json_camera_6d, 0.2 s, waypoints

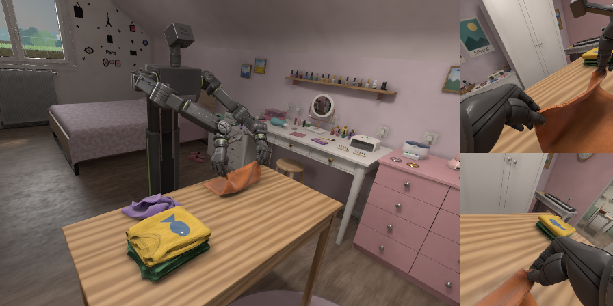R -20 91 1042, 20 94 27, -34 33 -88, 0, tips 11 31 105, 14 42 105, 4 43 106, -10 38 102, -23 39 92. L 136 47 1182, -30 95 -2, -48 -13 87, 0, tips 13 -35 106, 16 -46 107, 4 -44 107, -11 -38 102, -23 -40 92. Base. Camera 1387, 8 -92 -37
{"right": {"position": [-0.020, 0.091, 1.042], "rotation": [0.919, -0.087, -0.384, -0.338, 0.326, -0.883], "gripper": 0.000, "thumb": [0.011, 0.031, 0.105], "index": [0.014, 0.042, 0.105], "middle": [0.004, 0.043, 0.106], "ring": [-0.010, 0.038, 0.102], "little": [-0.023, 0.039, 0.092]}, "left": {"position": [0.136, 0.047, 1.182], "rotation": [-0.823, -0.271, -0.499, -0.481, -0.133, 0.866], "gripper": 0.000, "thumb": [0.013, -0.035, 0.106], "index": [0.016, -0.046, 0.107], "middle": [0.004, -0.044, 0.107], "ring": [-0.011, -0.038, 0.102], "little": [-0.023, -0.040, 0.092]}, "base": [0.000, 0.000, 0.000]}

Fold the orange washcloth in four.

{"right": {"position": [-0.040, 0.090, 1.064], "rotation": [0.889, -0.037, -0.456, -0.420, 0.329, -0.846], "gripper": 0.000, "thumb": [0.015, 0.050, 0.098], "index": [0.016, 0.031, 0.101], "middle": [0.004, 0.036, 0.104], "ring": [-0.010, 0.038, 0.102], "little": [-0.023, 0.039, 0.092]}, "left": {"position": [0.116, 0.044, 1.206], "rotation": [-0.879, -0.229, -0.417, -0.402, -0.111, 0.909], "gripper": 0.000, "thumb": [0.015, -0.058, 0.097], "index": [0.016, -0.033, 0.102], "middle": [0.004, -0.035, 0.103], "ring": [-0.011, -0.039, 0.102], "little": [-0.023, -0.040, 0.092]}, "base": [0.000, 0.000, 0.000]}
